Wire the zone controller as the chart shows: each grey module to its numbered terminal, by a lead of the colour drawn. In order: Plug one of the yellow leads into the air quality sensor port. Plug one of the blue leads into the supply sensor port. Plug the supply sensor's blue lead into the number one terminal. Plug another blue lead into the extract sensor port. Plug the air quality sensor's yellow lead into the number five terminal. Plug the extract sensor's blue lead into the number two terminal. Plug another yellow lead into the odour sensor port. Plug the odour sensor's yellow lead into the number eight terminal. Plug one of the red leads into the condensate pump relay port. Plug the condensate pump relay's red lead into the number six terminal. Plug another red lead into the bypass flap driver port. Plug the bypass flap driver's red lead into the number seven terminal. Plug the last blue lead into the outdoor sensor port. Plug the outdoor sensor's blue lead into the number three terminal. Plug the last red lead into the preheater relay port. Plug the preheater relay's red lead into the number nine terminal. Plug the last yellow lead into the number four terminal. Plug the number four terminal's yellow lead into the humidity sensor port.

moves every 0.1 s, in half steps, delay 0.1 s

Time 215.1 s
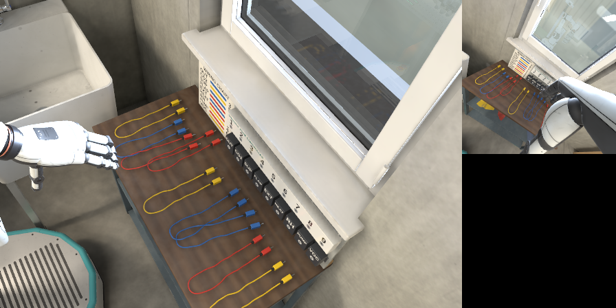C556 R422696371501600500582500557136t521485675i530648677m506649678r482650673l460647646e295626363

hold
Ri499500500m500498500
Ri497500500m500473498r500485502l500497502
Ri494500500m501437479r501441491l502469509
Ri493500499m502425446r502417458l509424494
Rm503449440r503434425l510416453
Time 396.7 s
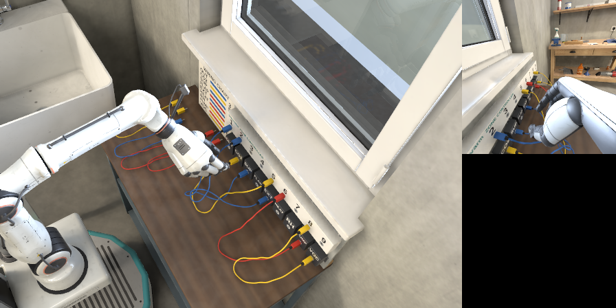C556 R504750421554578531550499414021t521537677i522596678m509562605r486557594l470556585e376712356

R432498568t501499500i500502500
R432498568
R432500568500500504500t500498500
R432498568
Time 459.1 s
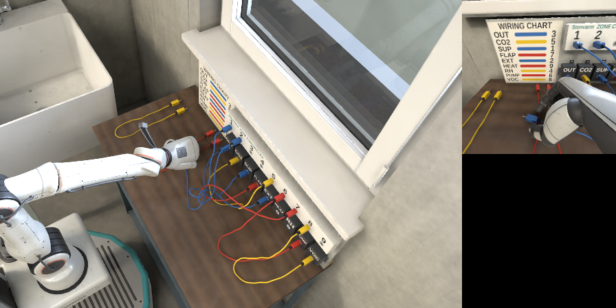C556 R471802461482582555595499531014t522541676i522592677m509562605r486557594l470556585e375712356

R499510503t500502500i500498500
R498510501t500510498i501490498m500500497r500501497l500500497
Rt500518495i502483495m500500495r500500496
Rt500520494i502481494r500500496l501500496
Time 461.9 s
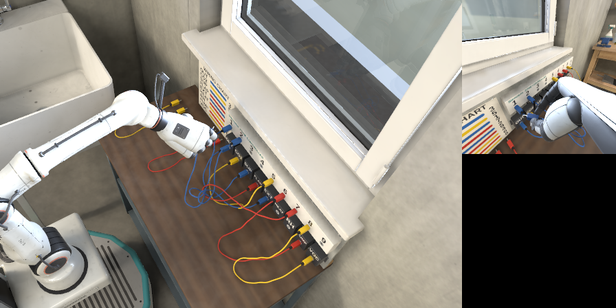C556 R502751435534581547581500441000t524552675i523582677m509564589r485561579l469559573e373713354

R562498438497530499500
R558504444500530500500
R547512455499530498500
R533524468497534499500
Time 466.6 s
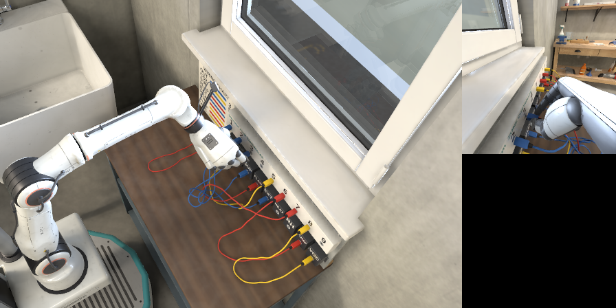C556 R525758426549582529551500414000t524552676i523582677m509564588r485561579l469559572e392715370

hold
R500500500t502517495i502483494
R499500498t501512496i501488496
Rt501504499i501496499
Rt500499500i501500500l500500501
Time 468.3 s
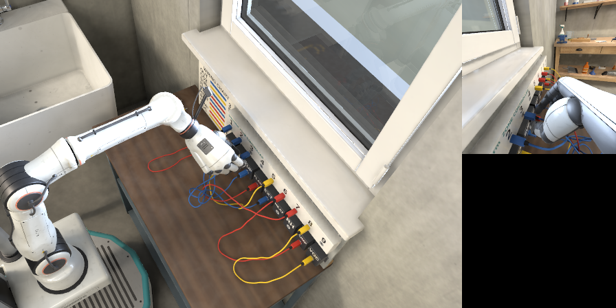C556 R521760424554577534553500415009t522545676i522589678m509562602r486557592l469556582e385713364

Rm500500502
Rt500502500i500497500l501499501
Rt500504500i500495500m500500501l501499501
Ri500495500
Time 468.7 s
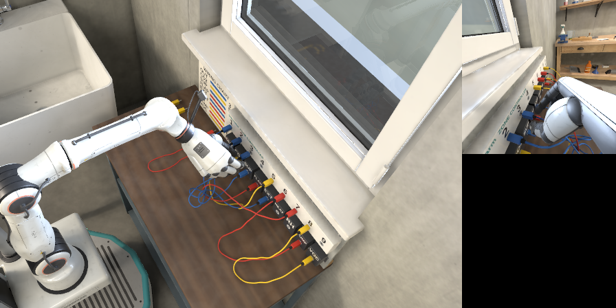C556 R521760424555576535554500416006t522546676i522586678m509561605r486557594l470555584e385713364

Rt499503500i500495500
Rt499503500i500495500
Rt500503500i501495500
Rt500504500i501494500
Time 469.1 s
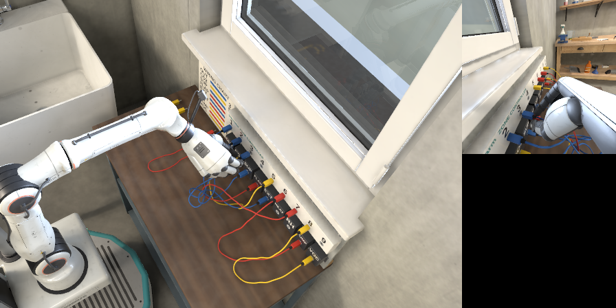C556 R521760424555576535554500416000t521550676i523581678m509562605r486557594l470555584e385713364

Rt500504500i501494500
Rt500504500i500500499
Rt500501500i500496499
Rt500505499i501491498m500500498r500500499l500500499
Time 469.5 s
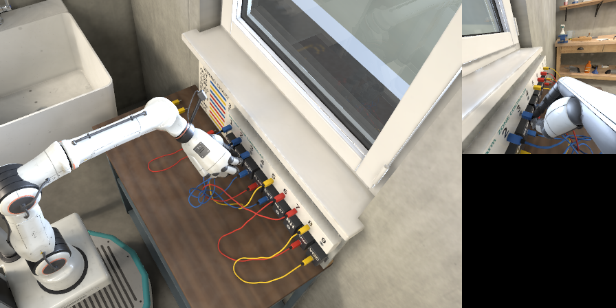C556 R521760424555576535553500416000t521553677i523578679m509562605r486557594l470555584e385713364

Rt501509497i502487496m500499495r500500496l501501496
R500498500t501512496i502485495
R504496505m500500495r500500496l501501496
R510494509m500500495r500500496l501501497
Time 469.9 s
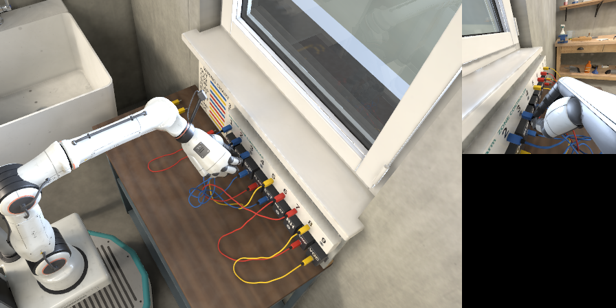C556 R521760424555576535553500415000t521553676i523576679m509561601r486557590l470556581e385713364

R513496512m500500496r500501496l501501497
R514498514m500500496r500501496l500501497
R512500515m500500496r500501496l500501497
R509500512m500500496r500501496l500501497
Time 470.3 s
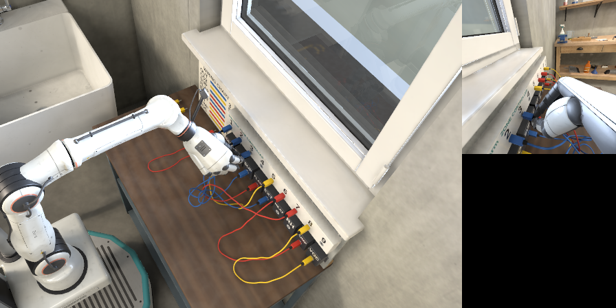C556 R522759425555577534553500415000t520554676i523577679m509561595r486558585l470558576e387713365

R501500502m500501496r500501496l500501497
R496498495
R496498495m500502498r499502498
hold
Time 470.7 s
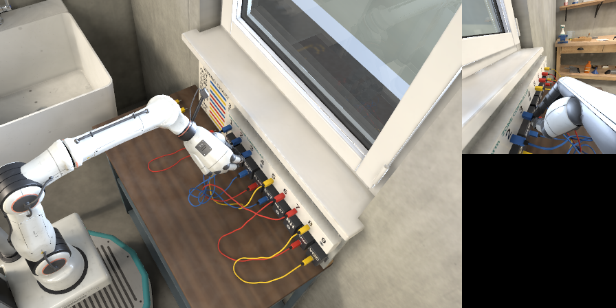C556 R522759425555576534553500415000t521554676i523576679m509562590r486559580l469559573e386713365

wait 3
Rt501510497i502488496m500500501r500501500
Rt501503499i501497498m500499506r500498503l501498505
Rt500495500i499507500m500498513r500498509l502496507
Rt500493500i498514501m500499508r500498512l501498506
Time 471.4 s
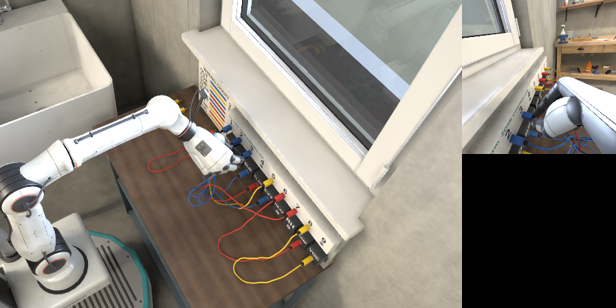C556 R522759425555576535553500415000t521553676i523578678m509562597r486558585l470556577e386713364

Rt500493500i499510499r500499508l500499503
Ri499504499m500500503r500499504l500500502
R499498498t500499500i500500499m500500503r500500502l500500502
Rm500500503l500500503
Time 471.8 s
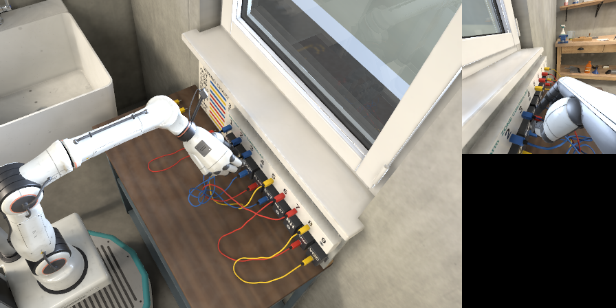C556 R522759425555576535554500416007t521546676i522587678m509562603r486557593l469556581e386713364

Rm500500503
Rl501500502
hold
hold
R486482490t500497500i499503500
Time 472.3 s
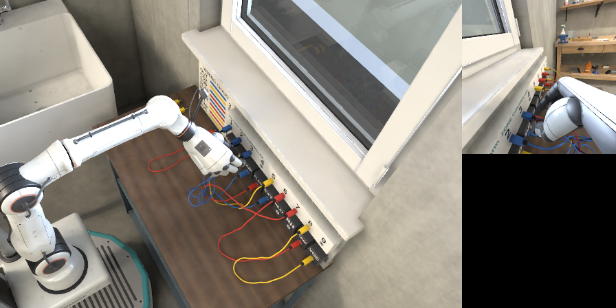C556 R522759425555576535554500416007t521546676i522587678m509562606r486557594l470556584e386713364

R473464485t500496500
R463460497t500494500i499505500
R458472518t501497500i500503500
R450484544498500501500t501496500i500504500
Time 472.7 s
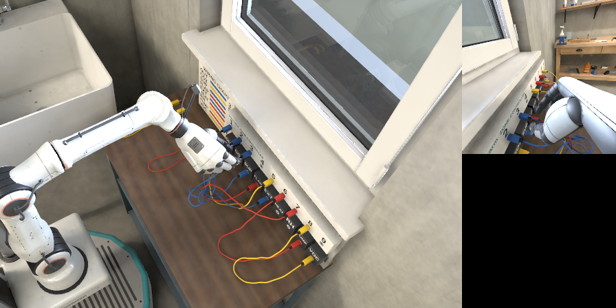C556 R513751426555576535553500415015t521541676i522591678m509562606r486557594l470556584e381713361

R447492563t500498500i500503500
R444496572t500497500i500504500
R443496575499498503500t500497500i500504500
R441496576
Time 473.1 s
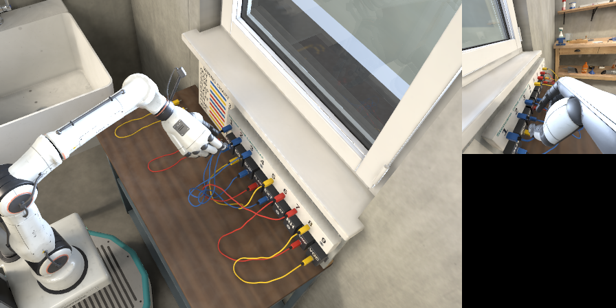C556 R503750440555577534553499415020t521538676i522595678m509562606r486557594l470556584e383713364

R443500575t500497500i499503500
R450508570499498503500
R459520562500498504500
R472540551
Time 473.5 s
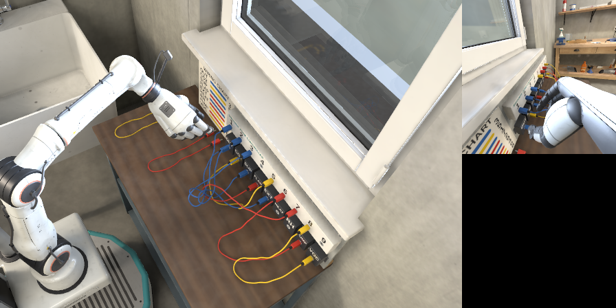C556 R492752455553578533554499416024t521535676i521598678m509562606r486557594l470556584e385714371

R486558537501498502500
R501576525
R509586518501498502500
R511590517499498503500
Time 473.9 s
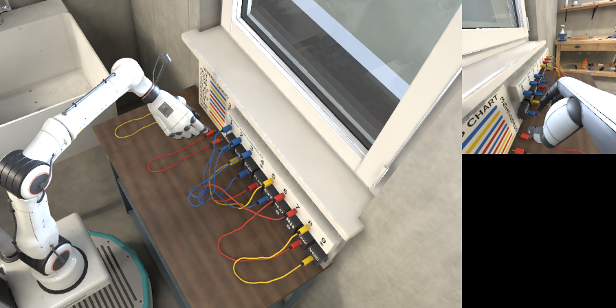C556 R492768462552578533554500416024t521535676i521598678m509562606r486557594l470556584e388715376

R510590515
R510590515501498502500
R509584514501498502500
R505550509
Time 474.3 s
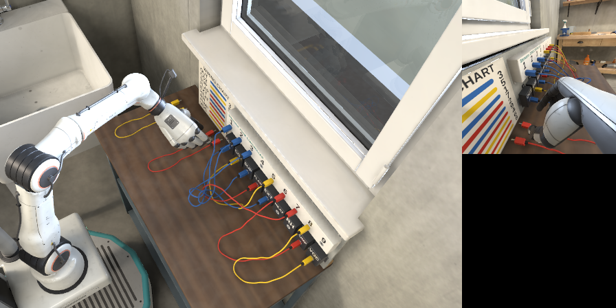C556 R494788466551579533555500416024t521535676i521598678m509562606r486557594l470556584e391717382

R503514501
R499496496
hold
hold
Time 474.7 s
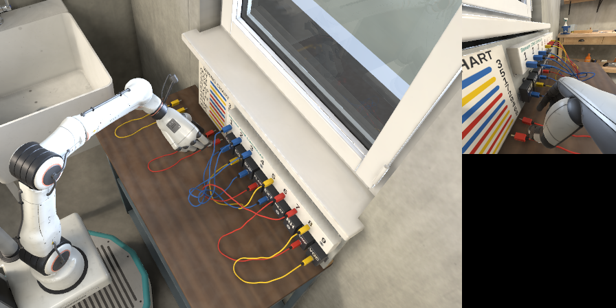C556 R494790466551579534555500417024t521535676i521598678m509562606r486557594l470556584e392717383

hold
R513514501t500502500i500499500
R526530505t501508499i501493499m500500497r500500497l500500498
R528538507500502500500t500504500i500496500m499500500r500499500l500500501
R524532506t500504499i500497499m500500499r500500499l501500500
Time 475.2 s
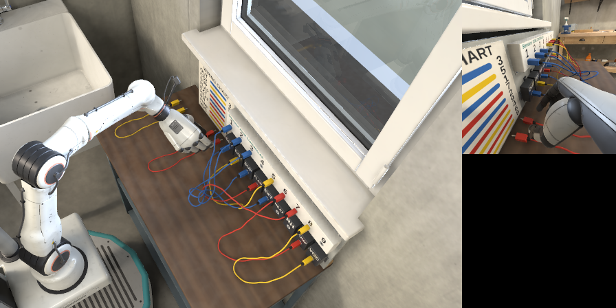C556 R498795467551580533555500416017t522539676i522594677m509562604r486557592l470556583e395719387

R515526505t499498501i499501501m500500501r500500501l500500501
R509522501t499501501i499498501m500500501
R506520500t500502501l500500501
R505518502t500504499i500496499l501500500
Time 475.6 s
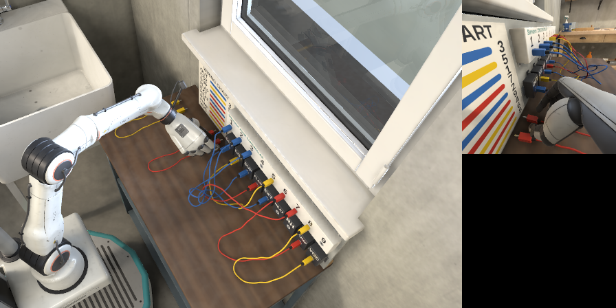C556 R501801469551579533554500416016t521540677i521593678m509561605r486557593l469555584e397721390

R503510501t501510497i502489497m500500497r500501497l501500497
Rt499500500i500498500m500501500r500500501l501500500
Rt499501500i500499500r500500501l500500501
Rt499507499i501494499m500500498r500500498l500500499
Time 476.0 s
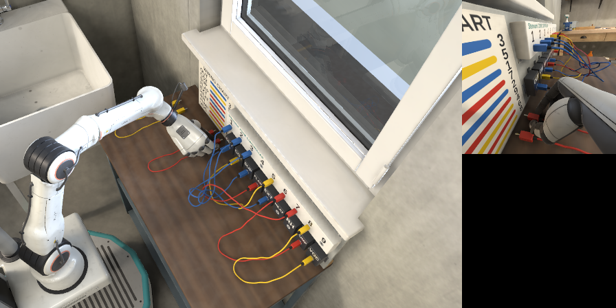C556 R502802469551579534555500416007t523546675i523586677m509562604r486557593l470555584e397721390

Rt500516496i502485495m500500495r500500496l501500496
Rt500519494i502483494r500500496l501501496
Rt499516495i502485495m500500495r500500496l501501496
Rm500500496r500500496l501501497
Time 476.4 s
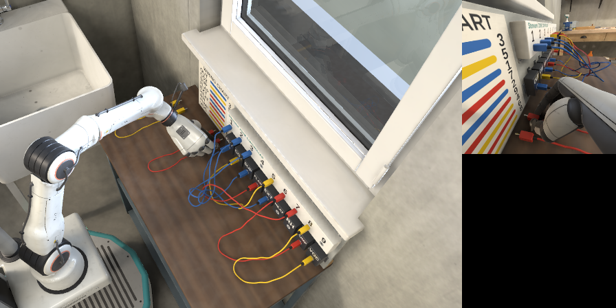C556 R502802469551579534555500416000t524551675i523582676m509562600r486557589l470556580e397721390

Rm500500496r500501496l500501497
Rt499517495i502485495m500500496r500501496l500501497
R498500494i503484495m500500496r499501496l500501497
R484480487m500500496r499501496l500501497
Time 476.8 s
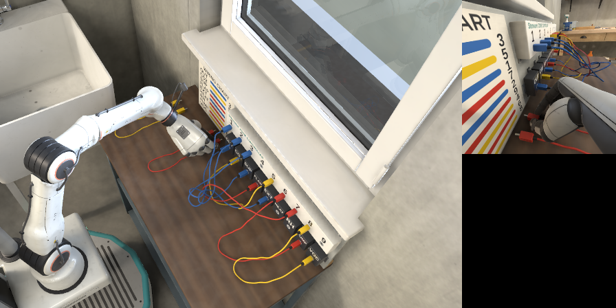C556 R502802469551579533555500416000t524551675i523581676m509563594r487558584l470558576e397721390

R470456477i503484494m500500496
R467432474m500501497r500502498l500501498
R471424475
R478416474
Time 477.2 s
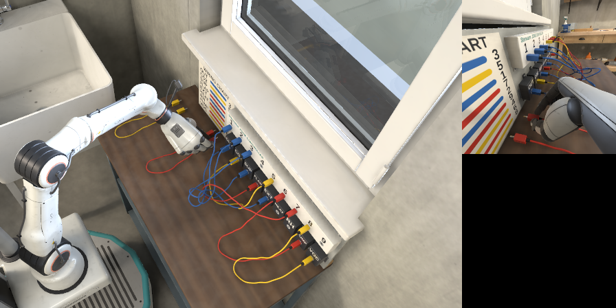C556 R496790464551579533555500416000t522551675i523582677m509564590r486560580l469559573e391717382

R481408471t502517494r499502499
R484406470
R485404471
R487404471500502500500
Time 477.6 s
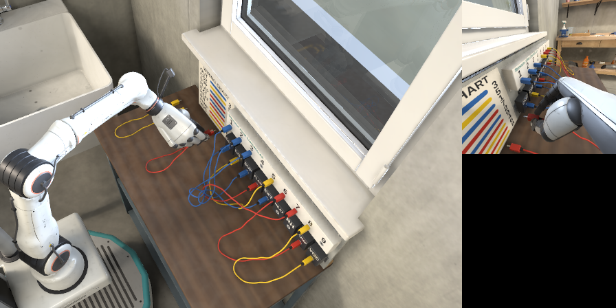C556 R492773459551579533555500416000t522551675i523582677m509564590r485561580l469559572e386714373

R489408470
R499422462500502500500
R512440453501502502500
R532464437503502503500
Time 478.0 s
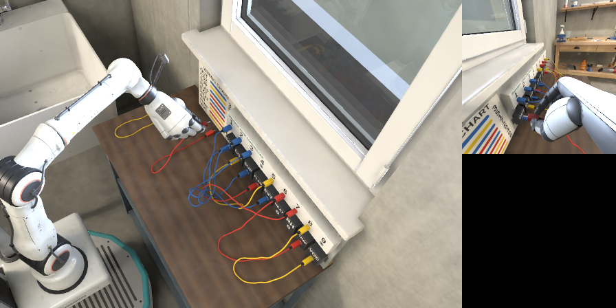C556 R490755452551579533554501416000t523551675i523582677m509564590r485561580l469559572e383713367

R548482424t502510497i501489496m500500499
R557494419505500502500t501504499i500495498
R556494417t501507498i501493497
R556494415504502500500t501510497i501490497
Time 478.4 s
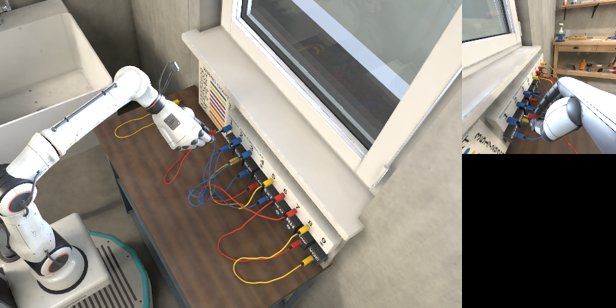C556 R501751436549580536554505416001t523550675i523582677m510564589r485561580l469559572e380713361

R556494417505502502500t501512496i502488496
R556496417503502503500t501514495i502486495
R556496417503502501500t502516495i503484494
R556496417504502500500t502517495i503483494
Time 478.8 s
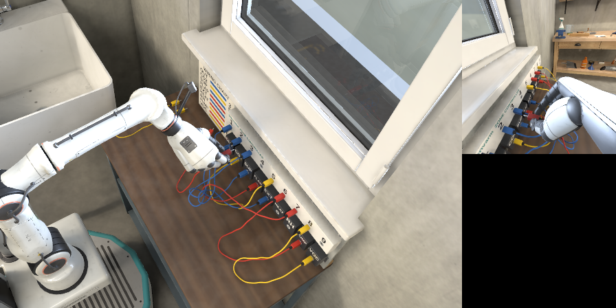C556 R512751418547579538553509416000t523551675i523582677m510564589r485561580l469559572e379712359

R558496416504502500500i503482494
R556496417503502501500t502518494
R555498419503502501500
R550512430504502500500
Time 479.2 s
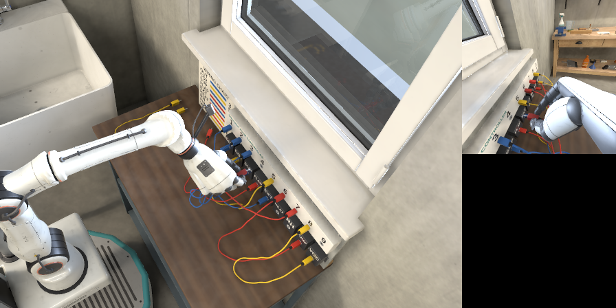C556 R524750400546579541553512416000t523551675i523582677m510564589r485561580l469559572e381713359

R543532445504502500500
R533558468503504501500
R524582485503504503500
R519594495505502502500
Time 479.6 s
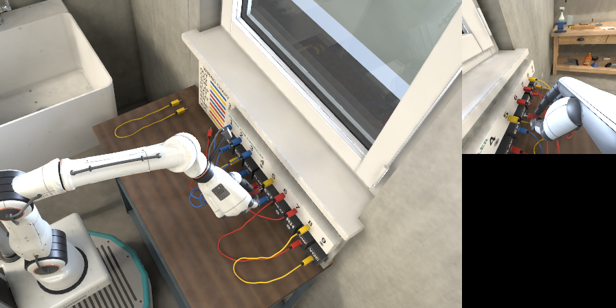C556 R534762390544579543552517416000t523551675i523582677m510564588r485561580l469559572e385713360

R520594497504502500500t500519494i503481493
R521588492503502501500
R523578487503502501500
R527562481
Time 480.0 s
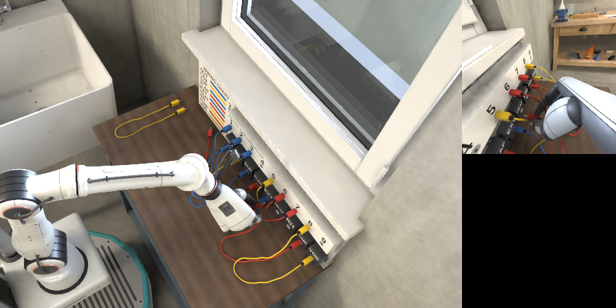C556 R539780388544578545551520416000t523552676i523582677m510564588r485561580l469559572e391713361

R532546477
R533528490
R529518504
R517508506
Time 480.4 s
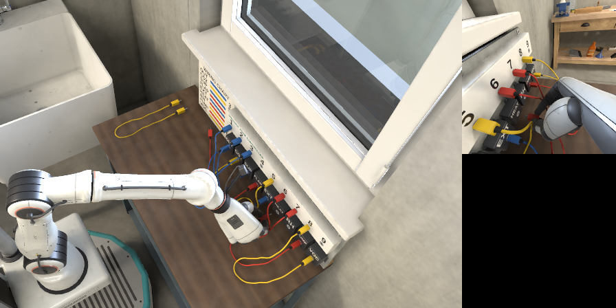C556 R545787385544578545551520416000t523552676i523582677m510564588r485561580l469559572e398715362

hold
hold
hold
hold
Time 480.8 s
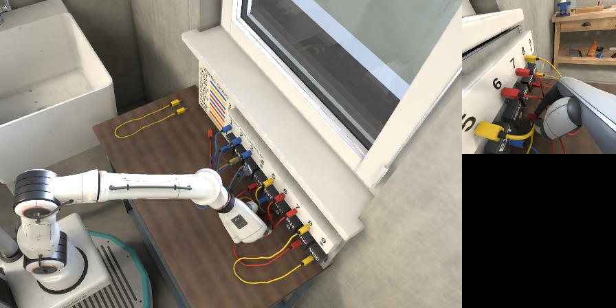C556 R546788386544578545551520416000t523552676i523582677m510564588r485561580l469559572e399715362

R503500503t501518494
R506500504502500499500t501519493
R506498504t501516495i503483495
R505498502501500497500t500514495i502485495
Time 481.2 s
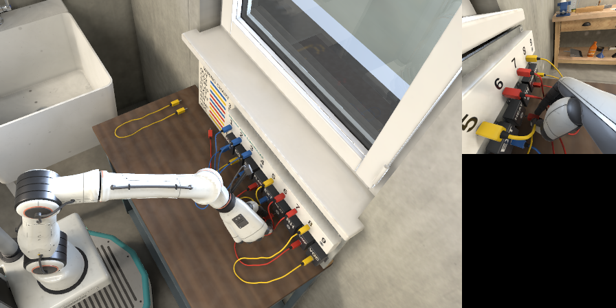C556 R548787387544577545551520416000t523552676i523582678m510564588r485561580l469559572e399715362

Rt499508498i501492498m500501500r500501499
R500500500502500499500
R500498500t500508498
Ri501491497
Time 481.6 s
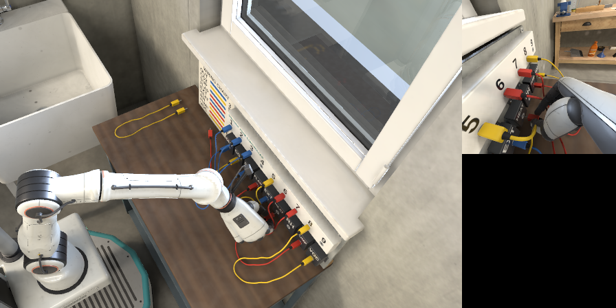C556 R548788387545577546551520416001t522551676i522582678m510564588r486562579l469559572e400715362

hold
hold
hold
hold
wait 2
